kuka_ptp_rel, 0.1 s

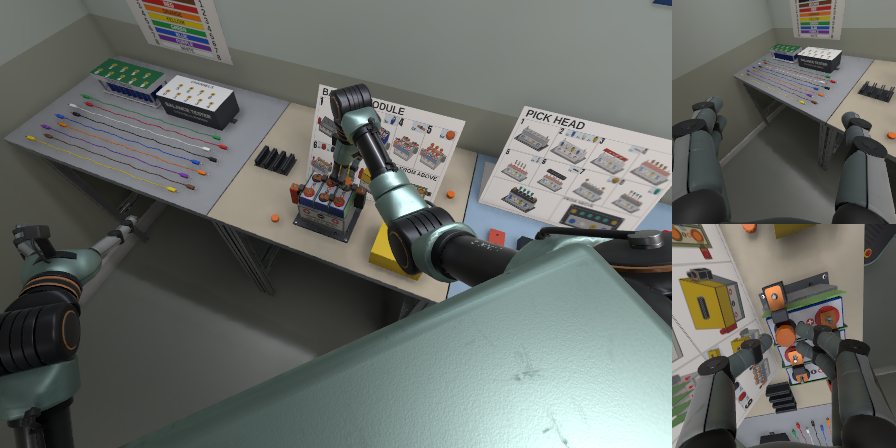R joints 34 3 70 2 -104 -122, 589 -260 166, 0 0 -100, -52 86 0, 25, tips 0 -22 145, 12 21 147, -12 21 147. L joints -13 17 136 0 -55 92, 530 283 348, 93 4 -37, -5 -97 -25, 126, tips 0 75 145, 12 -74 147, -12 -74 147. Torso joints 935. Base. Camera 116 -26 800, 47 -20 -86, -39 -92 0

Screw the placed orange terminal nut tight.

R: PTP_REL {A1 -0.20, A2 -0.04, A3 0.24, A4 -0.04, A5 -0.01, A6 -11.95}
R: GRIP(16.9)
R: SET_thumb({thumb_x 0.0, thumb_y 2.0, thumb_z 0.0})
R: SET_index({index_x 0.0, index_y -2.0, index_z 0.0})
R: SET_middle({middle_x 0.0, middle_y -1.0, middle_z 0.0})
